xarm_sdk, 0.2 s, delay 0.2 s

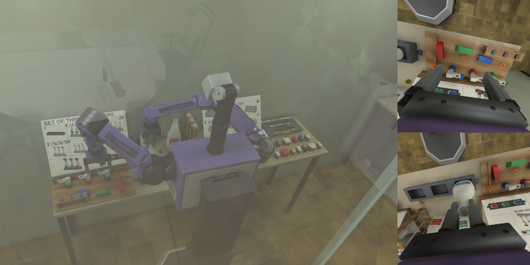R 410 175 254, 0 0 -100, -3 100 0, 25. L 374 442 172, 0 0 -100, -3 100 0, 94. Base. Camera -716 455 1361, 68 -33 -65, -34 -93 12
right.set_servo_cartesian([410.2, 174.9, 253.9, -179.9, -0.2, -178.1])
right.set_gripper_position(226)
left.set_servo_cartesian([374.1, 441.6, 171.6, -179.8, -0.1, -178.2])
left.set_gripper_position(850)
base.move(0.0, 0.0, 0.0)

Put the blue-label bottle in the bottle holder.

right.set_servo_cartesian([410.4, 174.4, 242.9, -179.9, -0.1, -178.2])
right.set_gripper_position(0)
left.set_servo_cartesian([374.0, 441.8, 171.6, -179.8, -0.1, -178.2])
